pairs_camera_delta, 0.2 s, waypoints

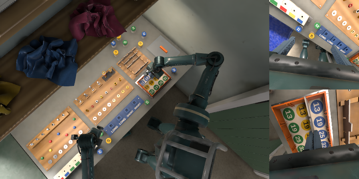R 123 -93 1237, -11 33 94, -71 -69 15, 2. L -209 273 971, 1 23 97, 37 -90 21, 110. Base. Camera 1239, 0 -23 -97

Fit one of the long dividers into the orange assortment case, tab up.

R: position x=+0 y=+1 z=+5 rotation rx=-0.8 ry=-0.3 rz=+0.1 grip=-2 | L: position x=+0 y=+0 z=+0
